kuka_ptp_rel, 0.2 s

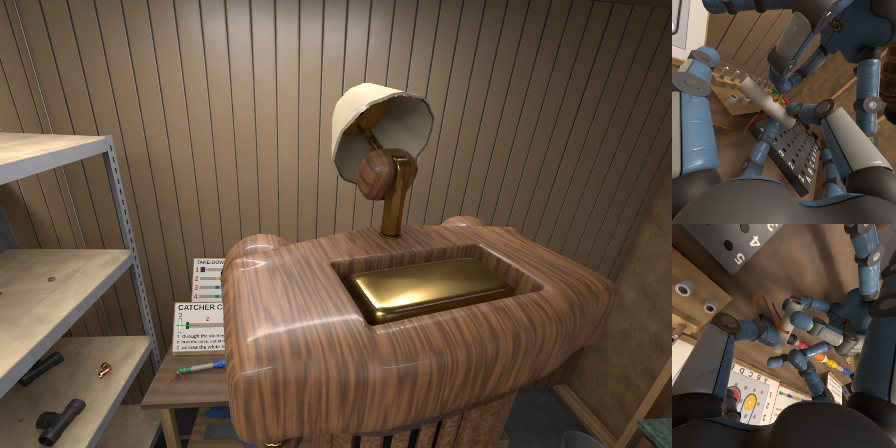R joints 72 40 -95 114 52 -95 -45, 556 -194 149, 3 26 -96, 9 96 26, 24, tips 0 -22 163, 146 0 157, 0 22 163, -146 0 158. L joints 3 -7 -25 82 107 -51 63, 515 -197 120, 33 -94 9, -7 7 99, 16, tips 0 17 179, 115 0 177, 0 -18 178, -116 0 177. Torso joints 563. Base. Camera -453 298 1127, 86 -33 -39, -33 -94 5

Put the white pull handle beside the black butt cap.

L: GRIP(0.9)
